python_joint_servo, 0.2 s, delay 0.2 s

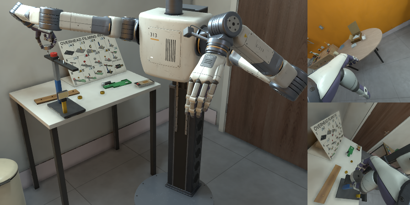R joints 105 37 89 70 -142 -94 103, 141 -721 333, -3 0 -100, -87 50 2, 34, tips 15 21 124, 24 70 125, 6 70 125, -10 43 56, -22 41 51. L joints 69 64 -33 112 70 -99 34, 520 347 433, 0 0 -100, -100 0 0, 96, tips 15 12 123, 21 -106 124, 4 -106 125, -13 -107 122, -28 -104 102. Torso joints 711. Base. Camera 1275 678 841, -76 -48 -45, -54 84 0
right.servo_j([1.833, 0.651, 1.549, 1.221, -2.471, -1.649, 1.793])
right.gripper.move(0.034)
right.move_thumb(0.015, 0.021, 0.124)
right.move_index(0.024, 0.070, 0.125)
right.move_middle(0.006, 0.070, 0.125)
right.move_ring(-0.010, 0.043, 0.056)
right.move_little(-0.022, 0.041, 0.051)
left.servo_j([1.200, 1.118, -0.582, 1.953, 1.222, -1.728, 0.602])
left.gripper.move(0.096)
left.move_thumb(0.015, 0.012, 0.123)
left.move_index(0.021, -0.106, 0.124)
left.move_middle(0.004, -0.106, 0.125)
left.move_ring(-0.013, -0.107, 0.122)
left.move_little(-0.028, -0.104, 0.102)
torso.move(0.711)
base.move(0.000, 0.000, 0.000)

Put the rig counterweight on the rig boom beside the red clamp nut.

right.servo_j([1.828, 0.647, 1.558, 1.232, -2.462, -1.642, 1.791])
right.gripper.move(0.019)
right.move_thumb(0.017, 0.052, 0.114)
right.move_index(0.022, 0.055, 0.121)
right.move_middle(0.005, 0.055, 0.119)
right.move_ring(-0.010, 0.044, 0.055)
right.move_little(-0.021, 0.041, 0.051)
left.servo_j([1.198, 1.120, -0.581, 1.953, 1.222, -1.726, 0.601])
